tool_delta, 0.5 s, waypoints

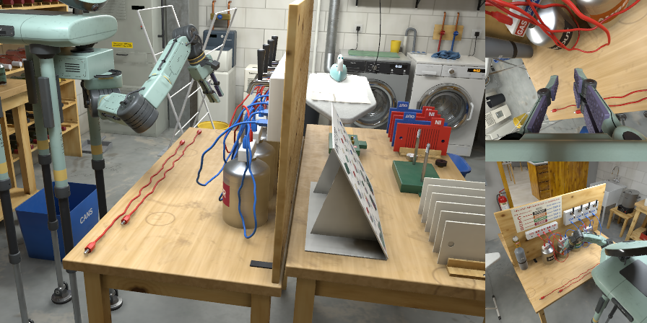R -84 398 1704, 42 87 24, -53 45 -72, 27. Base. Camera 1458, 1 36 93, 100 -3 0

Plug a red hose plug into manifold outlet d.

R533618486482496600500 B500500500
